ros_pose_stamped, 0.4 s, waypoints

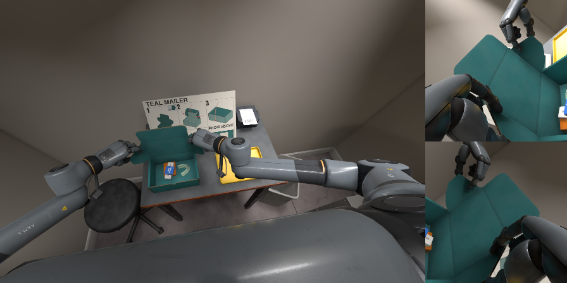R 479 -4 1044, 46 18 -87, 48 78 41, 20, tips 17 21 123, 26 71 125, 6 44 75, -13 40 67. L 471 254 1043, 47 -18 -86, -49 76 -42, 20, tips 16 -21 124, 26 -71 125, 6 -44 75, -13 -40 67. Base. Head -9 57. Camera 118 -11 1616, 53 -8 -84, -15 -99 0
right_pose: {position: {x: 0.4791, y: -0.0038, z: 1.0439}, orientation: {x: 0.295, y: 0.921, z: 0.160, w: 0.198}}
right_gripper: {position: 0.0201}
right_thumb: {thumb_x: 0.0170, thumb_y: 0.0207, thumb_z: 0.1234}
right_index: {index_x: 0.0257, index_y: 0.0710, index_z: 0.1247}
right_middle: {middle_x: 0.0056, middle_y: 0.0437, middle_z: 0.0751}
right_ring: {ring_x: -0.0131, ring_y: 0.0404, ring_z: 0.0666}
left_pose: {position: {x: 0.4706, y: 0.2543, z: 1.0431}, orientation: {x: -0.301, y: 0.918, z: -0.165, w: 0.201}}
left_gripper: {position: 0.0201}
left_thumb: {thumb_x: 0.0162, thumb_y: -0.0208, thumb_z: 0.1236}
left_index: {index_x: 0.0257, index_y: -0.0709, index_z: 0.1248}
left_middle: {middle_x: 0.0056, middle_y: -0.0438, middle_z: 0.0754}
left_ring: {ring_x: -0.0131, ring_y: -0.0405, ring_z: 0.0668}
base: {forward: 0.0000, left: 0.0000, turn_left: 0.000}
head: {pan: -0.152, tilt: 1.000}

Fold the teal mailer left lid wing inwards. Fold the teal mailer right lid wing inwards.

right_pose: {position: {x: 0.4710, y: 0.0089, z: 1.0424}, orientation: {x: 0.429, y: 0.874, z: 0.144, w: 0.179}}
right_gripper: {position: 0.0191}
right_thumb: {thumb_x: 0.0170, thumb_y: 0.0217, thumb_z: 0.1241}
right_index: {index_x: 0.0256, index_y: 0.0711, index_z: 0.1246}
right_middle: {middle_x: 0.0056, middle_y: 0.0437, middle_z: 0.0750}
right_ring: {ring_x: -0.0132, ring_y: 0.0405, ring_z: 0.0665}
left_pose: {position: {x: 0.4642, y: 0.2427, z: 1.0438}, orientation: {x: -0.437, y: 0.868, z: -0.154, w: 0.180}}
left_gripper: {position: 0.0174}
left_thumb: {thumb_x: 0.0178, thumb_y: -0.0242, thumb_z: 0.1236}
left_index: {index_x: 0.0255, index_y: -0.0710, index_z: 0.1248}
left_middle: {middle_x: 0.0056, middle_y: -0.0438, middle_z: 0.0757}
left_ring: {ring_x: -0.0130, ring_y: -0.0405, ring_z: 0.0661}
base: {forward: -0.0001, left: 0.0000, turn_left: 0.000}
head: {pan: -0.150, tilt: 0.999}
